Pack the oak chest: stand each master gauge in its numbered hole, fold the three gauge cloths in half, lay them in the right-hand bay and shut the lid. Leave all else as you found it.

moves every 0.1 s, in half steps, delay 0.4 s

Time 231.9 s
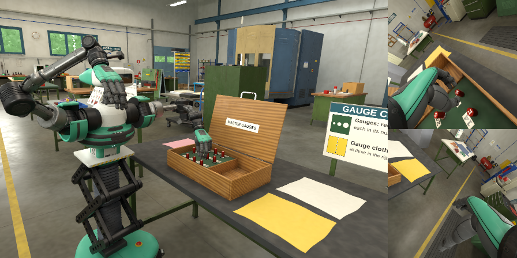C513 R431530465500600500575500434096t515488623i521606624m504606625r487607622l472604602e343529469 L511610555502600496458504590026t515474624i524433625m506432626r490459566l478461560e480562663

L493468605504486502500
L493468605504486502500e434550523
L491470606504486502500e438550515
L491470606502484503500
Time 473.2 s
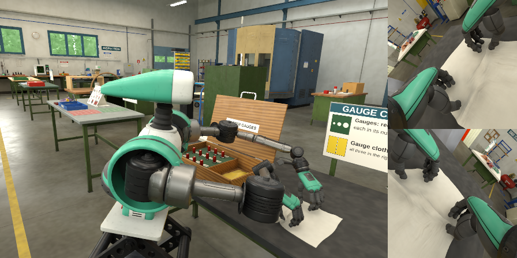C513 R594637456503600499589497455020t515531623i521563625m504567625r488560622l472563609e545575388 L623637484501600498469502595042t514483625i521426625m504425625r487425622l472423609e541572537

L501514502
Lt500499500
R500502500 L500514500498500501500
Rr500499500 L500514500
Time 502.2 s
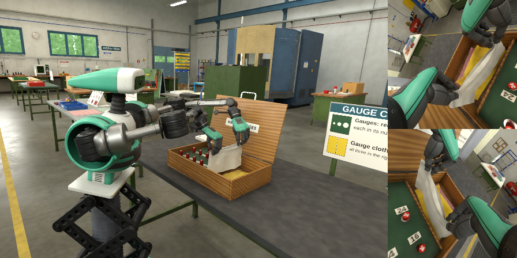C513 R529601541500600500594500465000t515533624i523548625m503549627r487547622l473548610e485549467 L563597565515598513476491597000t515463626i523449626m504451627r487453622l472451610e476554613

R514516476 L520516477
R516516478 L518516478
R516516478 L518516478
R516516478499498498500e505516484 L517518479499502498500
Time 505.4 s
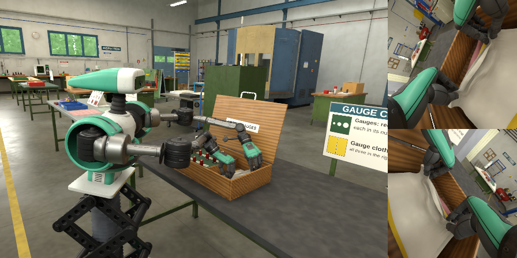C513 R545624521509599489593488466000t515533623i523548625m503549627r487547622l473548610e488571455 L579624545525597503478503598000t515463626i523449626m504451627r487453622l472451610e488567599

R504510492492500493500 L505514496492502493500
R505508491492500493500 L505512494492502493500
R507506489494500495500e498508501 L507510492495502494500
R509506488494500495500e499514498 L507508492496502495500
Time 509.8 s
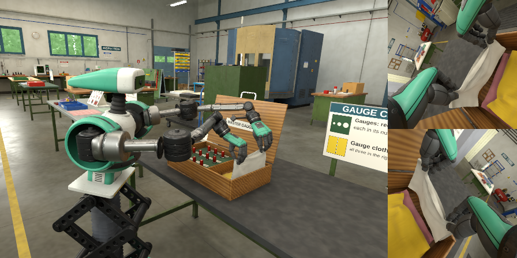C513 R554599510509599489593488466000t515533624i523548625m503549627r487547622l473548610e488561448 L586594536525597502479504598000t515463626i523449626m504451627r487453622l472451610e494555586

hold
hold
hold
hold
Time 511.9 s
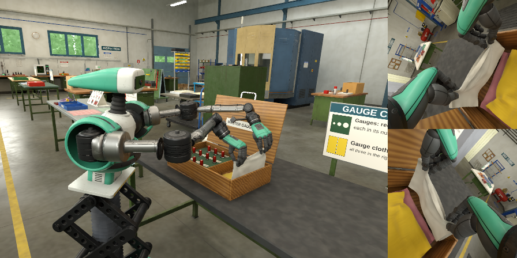C513 R554602510509599489593488466000t515533624i523548625m503549627r487547622l473548610e488562448 L586596536525597502479504598000t515463626i523449626m504451627r487453622l472451610e494556587

R480510520 L480508523501500502500
R480512520501500502500 L482510522
R482512516 L483512524
R484514515 L483516521501500502500
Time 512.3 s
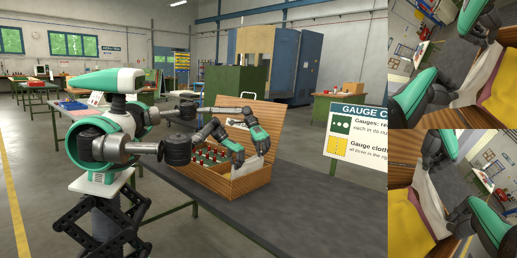C513 R553606512509599489593488466000t515533624i523548625m503549627r487547622l473548610e488565449 L584600538524597503478502598000t515463626i523449626m504451627r487453622l472451610e492557591

R485514514 L483518521
R485516514501498502500 L485520519e486500521
R487516513 L485520519
R487514513 L485518519
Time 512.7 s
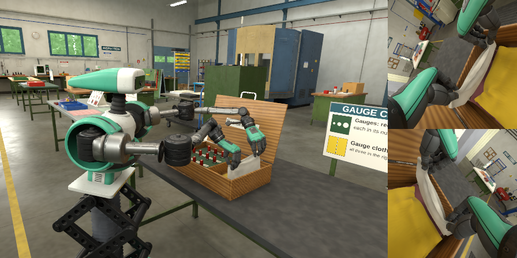C513 R549609516508599491593489465000t515533624i523548625m503549627r487547622l473548610e488567451 L580602542524597504478502598000t515463626i523449626m504451627r487453622l472451610e489558597

R487516513 L485522519501500502500
R488514514501500502500 L486520518
R489514511 L488518517
R491510507e501492504 L490512513
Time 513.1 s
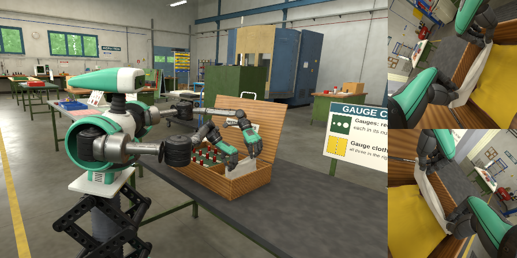C513 R546612519507599491594490466000t515533624i523548625m503549627r487547622l473548610e488568452 L577606547523597504478501598000t515463626i523449626m504451627r487453622l472451610e487559601

R494508505e501486504 L492508509503500500500
R497502502
L498500501500500500500
hold
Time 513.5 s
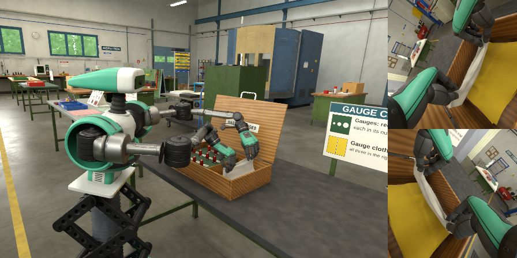C513 R544615522507599492594491466000t515533624i523548625m503549627r487547622l473548610e488569454 L574611550523597504478501598000t515463626i523449626m504451627r487453622l472451610e484560605

hold
L500498500
hold
hold
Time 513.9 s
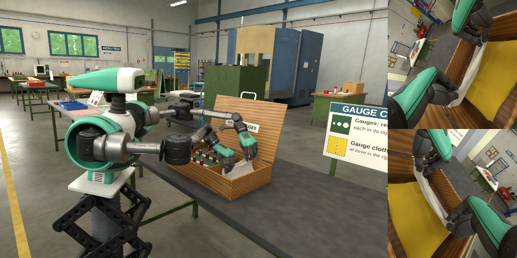C513 R543616523507599492594491466000t515533624i523548625m503549627r487547622l473548610e488567454 L573612552522597505478500597000t515463626i523449626m504451627r487453622l472451610e483561606

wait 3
R497502502 L498500501
R495504504 L496504505
R494508505 L492512509
R491512507501500502500 L490516513
R490516510 L488520514503500500500
R490516510 L489520516
R490516510 L488522514
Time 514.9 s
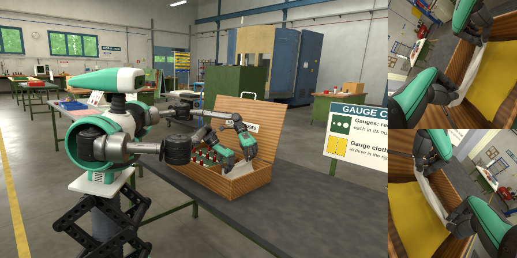C513 R543616523506599492594491466000t515533624i523548625m503549627r487547622l473548610e488568455 L573612552522597505478500597000t515463626i523449626m504451627r487453622l472451610e483561606

R490514510501500502500 L488522517501500502500
R489516511 L487522515
R489518511 L487522515
R490520510 L487522515501500502500
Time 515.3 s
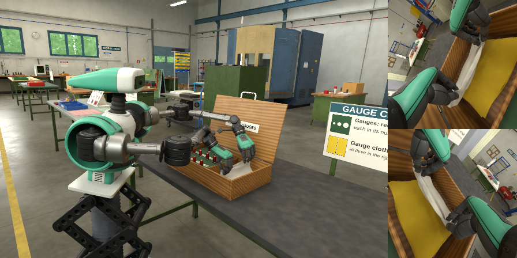C513 R542619525506600493594492466000t515533624i523548625m503549627r487547622l473548610e488569456 L571616554522597506478499597000t515463626i523449626m504451627r487453622l472451610e481562609

R490518510501500502500 L488522517
R490518510 L488520514
R490516510 L490520513503500500500
R492512506501500502500 L493514511
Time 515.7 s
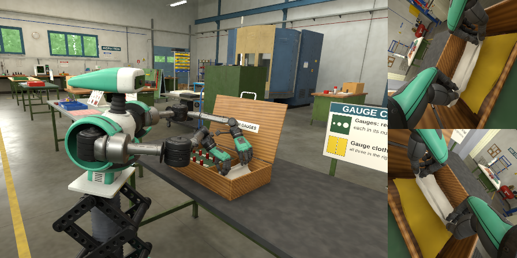C513 R540622527505600493594493466000t515533624i523548625m503549627r487547622l473548610e488571458 L568620557521597506478498597000t515463626i523449626m504451627r487453622l472451610e479564611

R494508505 L493510508
hold
hold
hold
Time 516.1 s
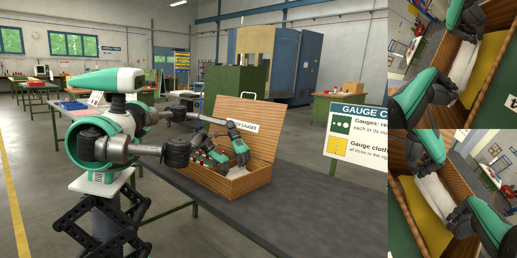C513 R538626529505600494594494466000t515533624i523548625m503549627r487547622l473548610e487572459 L566625560521598507478498597000t515463626i523449626m504451627r487453622l472451610e477565613

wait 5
Rt503525491i497487494m502492495r500501500l499502500 Lt503469486i496517492m500508495r500498500l500499500
Rt502514495i498498498m501501497r500508500l497509501 Lt502483493i498506497m500499497r500492501l499493501
Rt501500500i500512501m500515501r500515500l499516500 Lt500501498i499492500m500485501r499485501l499486501
R499500498t501493501i502516500m501513500r500517500l500517500 Lt499510499i498486500m501487500r500483500l500485500
Rt500490502i501516500m501514499r500511500 L500500500t499513500i498483500m501486499l501491499
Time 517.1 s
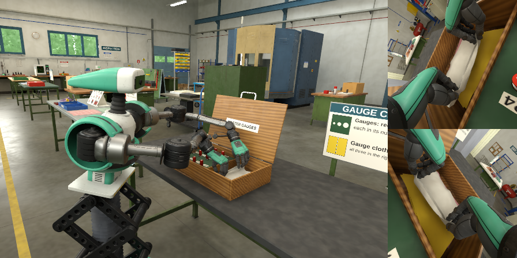C513 R537628530504600495594494466000t515533624i523548625m503549627r487547622l473548610e487573460 L565626561521598508477497597000t515463626i523449626m504451627r487453622l472451610e477566614

Rt500493501i500509500m501506498r500506500l501506499 Lt500510501i499491500m500494499l501495499
Ri500503500m500503499 Lt500503500i499498499l500496499
Ri500499500 Lr500499500
Ri500499500 Ll500498500
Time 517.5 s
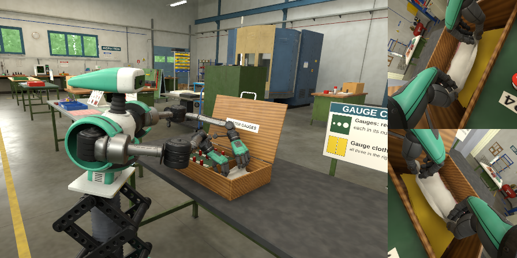C513 R537628530504600494594494466011t515534623i521558625m503561627r487561622l471563610e487573460 L565626562521598508477497597008t515464624i522442626m504439626r487439622l472438610e477566614

hold
hold
Rt500501500
L500498500
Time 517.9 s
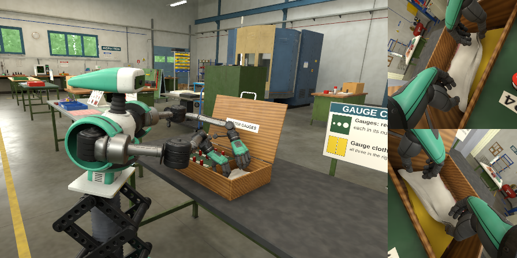C513 R537628530504600494594494466025t515527624i521567625m504567625r487566622l472569609e487573460 L565627561521598508478497597025t515473624i521433625m504433625r487434622l472433609e477566613

R500494500 L500494500e500490500
R502488499 L500488500
R500476497 L500476497
R502466496 L502464496
R502458496 L502456496
R502456496 L502456496
R502456496 L502456496
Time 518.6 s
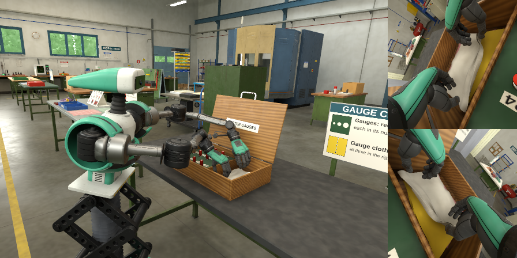C513 R537626530504600494594494466024t515528624i521566625m504567625r487567622l472569609e487573460 L565625561521598508478497597024t515473624i521434625m504433625r487433622l472431609e477564613

R502456496 L502456496
R502456496 L502456496
R502456496 L502456496
R502456496e500464497 L502454496
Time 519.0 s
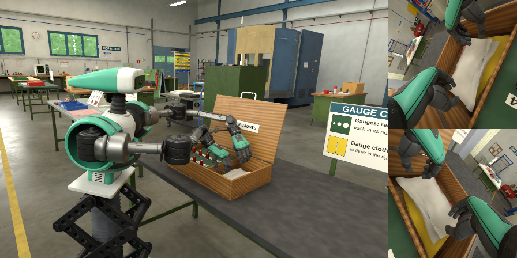C513 R538619529504600495594494466024t515528624i521566625m504567625r487567622l472569609e488569458 L565618561521598508478497597024t515473624i521434625m504433625r487433622l472431609e477562613

R502458496e499462496 L502456496e504480495
R502458496 L502458496e505480494
R502458496 L502460496e505484494
R502468496 L500470497e502490496
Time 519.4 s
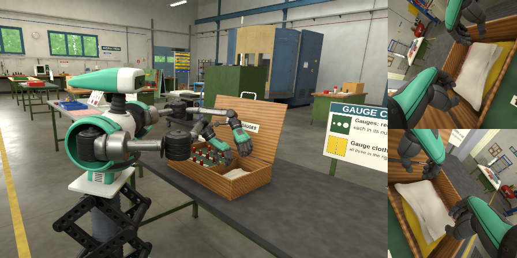C513 R538609528504600495594494466024t515528624i521566625m504567625r487567622l472569609e488565458 L566608560521598508478497597024t515473624i521434625m504433625r487433622l472431609e477560613

R502478499e497480500 L502478499
Re497482500 L500488500
hold
R500500500
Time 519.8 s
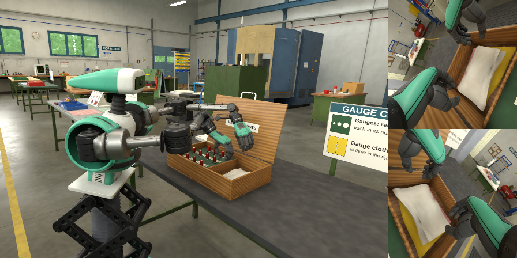C513 R539601528504600495594494465024t515528624i521566625m504567625r487567622l472569609e488558457 L567600559521598508478497597024t515473624i521434625m504433625r487433622l472431609e478556612

hold
hold
hold
R499498498
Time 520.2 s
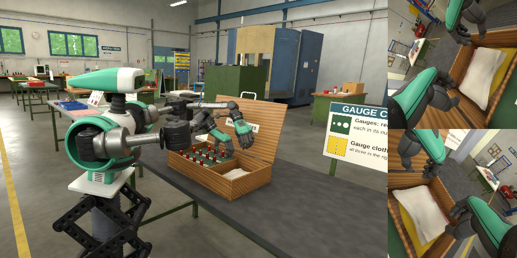C513 R539599528504600495594494465024t515528624i521566625m504567625r487567622l472569609e487555457 L567598559521598508478497597024t515473624i521434625m504433625r487433622l472431609e478555611

hold
R499498498
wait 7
R497494492t500495500i500505500m500505500r500505500l500504500 L497492500499494498500
R493490485t500489500i500510500m500510500r500511500l500510500 L494482502498488497500
R488480469t500485500i500515500m500515500r500515500l500514500 L486466505496478495500
R482474458t500483500i500517500m500516500r500516500l500517500 L483454508495470494500
R481470449t500482500i500517500m500517500r500516500l501514499 L480446510494466492500
R478470446t500482500i500517500m500517500r500517500l501512497e493478442 L480444510494464492500
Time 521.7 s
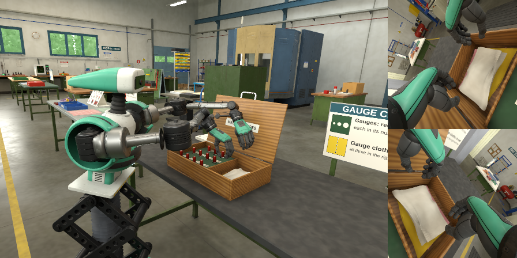C513 R539599527504600495594494466026t515527624i521567625m504568625r487568622l472570609e487555457 L567597559521597508476497597024t515473624i521434625m504433625r487433622l472431609e478555612

R480470445500500500500t500483499i500514500m500517500r501514499l501510496e489466443 L480442510494462492500
R480470445t500487498i500509499m500513500r500513499l500509496 L480442510495462494500
R480472445i500507499r500507500l499508496 L480442510494462492500e468482517
R480476442499498498500r500505500 L480442510494462492500
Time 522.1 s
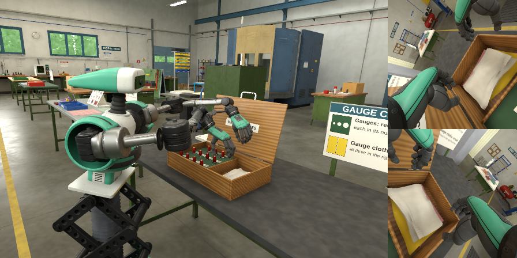C513 R536594519504600495594494465066t515507625i521588626m504587625r487588622l472591609e487553448 L564589561523597509458501591024t515473624i521434625m504433625r487433622l472431609e472553617

R482480441 L481444512494462492500
R482482438499498498500 L483446514495462494500
R483484439500498500500 L485446517494462492500
R484488437500496500500 L488448517495462491500
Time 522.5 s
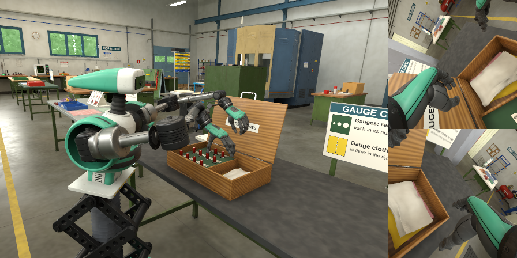C513 R532589509504600495594494465096t515489623i521602626m504605625r487604621l473601604e485548436 L561579563525596512439507579024t515473624i521434625m504433625r487433622l472431609e465550621

R484492437499496498500 L489448519495462491500
R484494437 L490448520495462494500
R485494438500498497500 L493450523495464494500
R486496437500496497500 L495452526494464492500
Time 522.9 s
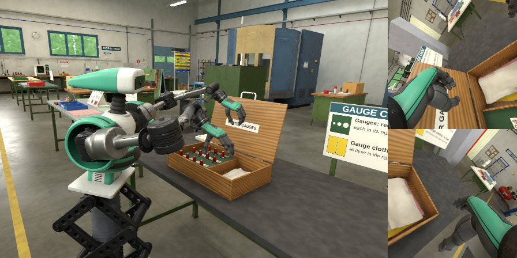C513 R528585496506600495594493467096t515488623i521606624m504606625r487607622l472604602e481546424 L557566566528595515419515556024t515473624i521434625m504433625r487433622l472431609e461548623

R485496435499496498500 L497454528494462492500e499478493
R485496435499496498500 L498452530495462491500e500472490
R484494437500496497500 L499454531497462492500e504476489
R485496435500496497500 L502456532497462492500
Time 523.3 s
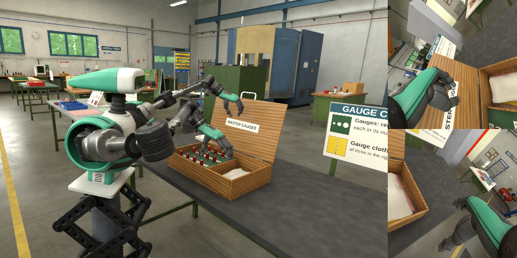C513 R525583483508600495595491469096t515488623i521606624m504606625r487607621l472604602e474547411 L555556570529594519408521533024t515473624i521434625m504433625r487433622l472431609e460545623

R485496435 L503456533494462492500
R485496435499498498500 L504456535494462492500
R485496438499496498500 L504456538494462492500
R484496437499496498500 L504458535497462492500
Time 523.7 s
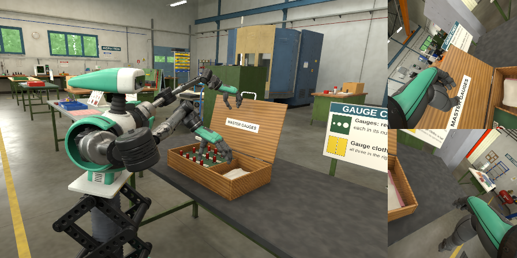C513 R522583470510599496595490472096t515488623i521606624m504606625r487607621l472604602e465549399 L555546577529593523404528506024t515473624i521434625m504433625r487433622l472431609e460541621

R485496435500496497500 L504458535497464492500
R485494435500496497500 L505458536497464492500
R485496435499496498500 L505456536495462491500e510470474
R484496437499496498500 L505456536495462491500
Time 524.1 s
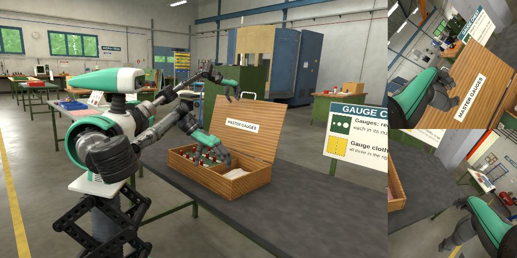C513 R519582457511599496596488474096t515488623i521606624m504606625r487607621l472604602e453552389 L555537584527593526408533479024t515473624i521434625m504433625r487433622l472431609e462537618

R484496437500496497500 L505456536495462491500
R484494437 L505458536494462492500
R485496435500498497500 L505458536494462492500
R486496437500496497500 L505458536497462492500
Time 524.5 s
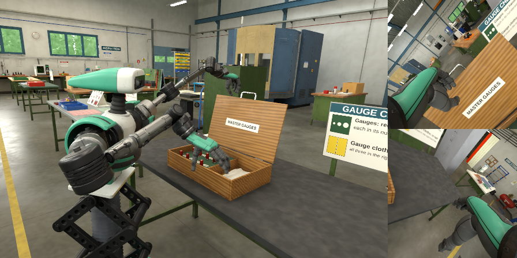C513 R516581444513599496596486477096t515488623i521606624m504606625r487607621l472604602e439556382 L556529591525592530418536455024t515473624i521434625m504433625r487433622l472431609e465532614

R485496438499496498500 L504458535497464492500
R486496443499498498500 L505460532497466492500
R488496456499498498500 L504470525496474495500
R493498472 L502482516499484496500
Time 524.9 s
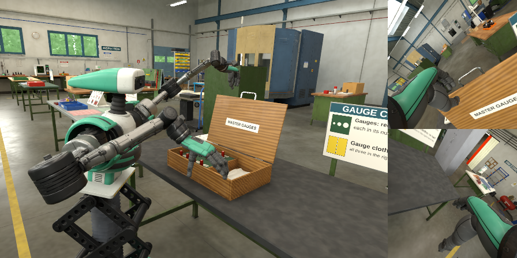C513 R513580433515599497597485479096t515488623i521606624m504606625r487607621l472604602e424560378 L557521598522592532433538436024t515473624i521434625m504433625r487433622l472431609e468527607

R497498487 L502492509500492497500
hold
hold
hold
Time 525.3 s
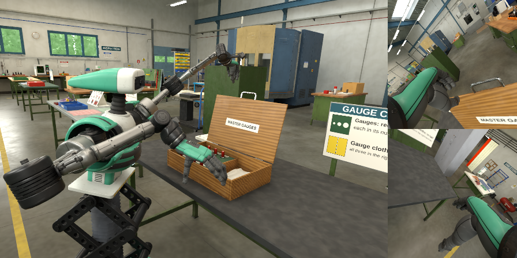C513 R510580420517599497597483482096t515488623i521606624m504606625r487607621l472604602e412562378 L558512605518592534454538420024t515473624i521434625m504433625r487433622l472431609e472522599

hold
B499501499
B496504494
B491511484
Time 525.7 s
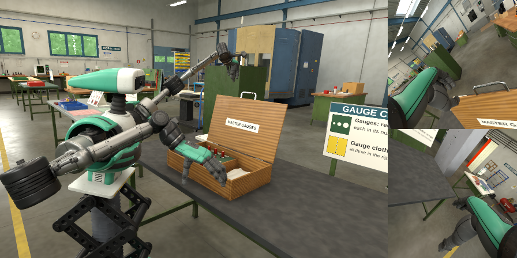C513 R509580418517599497597483482096t515488623i521606624m504606625r487607621l472604602e411562378 L558511607518592535458539418024t515473624i521434625m504433625r487433622l472431609e472522598

B484520472
B478528461
B474534453
B471538447
B469541443
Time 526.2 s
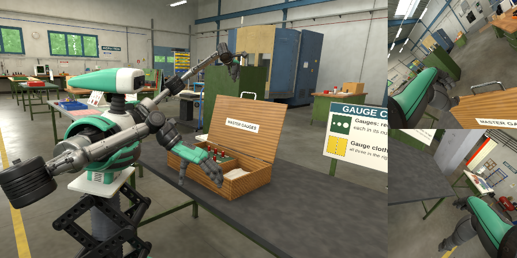C513 R505580417516599497596483479096t515488623i521606624m504606625r487607621l472604602e407562380 L560511604519592535455539420024t515473624i521434625m504433625r487433622l472431609e473522599

B468542441
B469541442
B471539446
B474534452
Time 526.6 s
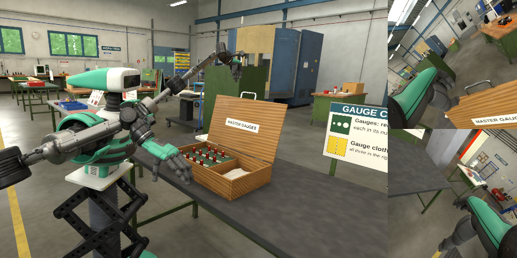C513 R483579421516599494593483467096t515488623i521606624m504606625r487607621l472604602e383562395 L562511599523592531445539426024t515473624i521434625m504433625r487433622l472431609e475522604

B478529459
B483521469
B489513481
hold
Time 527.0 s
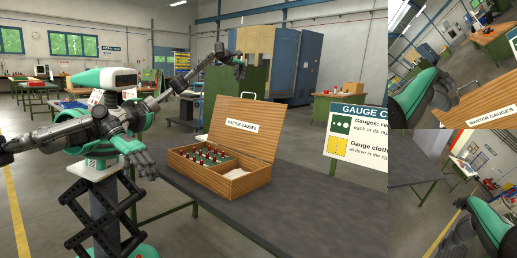C513 R457579428515599491586483452096t515488623i521606624m504606625r487607621l472604602e354562418 L564511591528592527434539436024t515473624i521434625m504433625r487433622l472431609e479522610

hold
hold
L500500497
hold
